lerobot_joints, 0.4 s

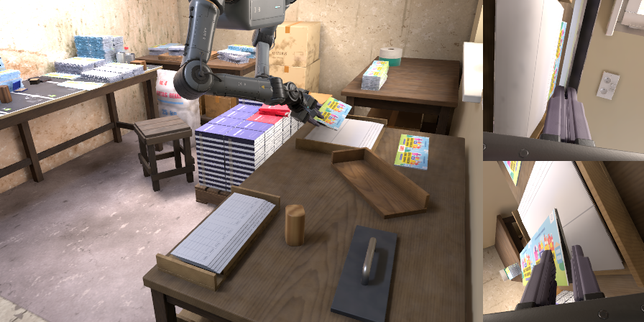R joints 17 43 -70 116 -18 -24 -58, 301 20 127, 25 74 -63, -19 -60 -78, 22. L joints -43 21 -44 105 62 16 -73, 223 210 111, 95 20 -23, 22 5 97, 1. Torso joints 547. Base. Camera 905 -1260 619, -55 72 -43, 80 60 -3
{"right_j1.pos": 16.7, "right_j2.pos": 43.2, "right_j3.pos": -70.4, "right_j4.pos": 115.7, "right_j5.pos": -17.7, "right_j6.pos": -23.9, "right_j7.pos": -58.4, "right_grip.pos": 23, "left_j1.pos": -43.1, "left_j2.pos": 20.8, "left_j3.pos": -44.2, "left_j4.pos": 104.5, "left_j5.pos": 62.4, "left_j6.pos": 16.2, "left_j7.pos": -72.6, "left_grip.pos": 2, "t1.pos": 547.3, "forward.pos": 0.0, "left.pos": 0.0, "turn_left.pos": 0.0}

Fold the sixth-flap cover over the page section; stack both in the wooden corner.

{"right_j1.pos": -3.6, "right_j2.pos": 54.0, "right_j3.pos": -68.8, "right_j4.pos": 119.6, "right_j5.pos": 14.6, "right_j6.pos": -10.4, "right_j7.pos": -68.0, "right_grip.pos": 23, "left_j1.pos": -36.0, "left_j2.pos": 17.7, "left_j3.pos": -36.5, "left_j4.pos": 108.0, "left_j5.pos": 62.4, "left_j6.pos": 1.1, "left_j7.pos": -75.7, "left_grip.pos": 0, "t1.pos": 547.2, "forward.pos": 0.1, "left.pos": -0.1, "turn_left.pos": 0.0}
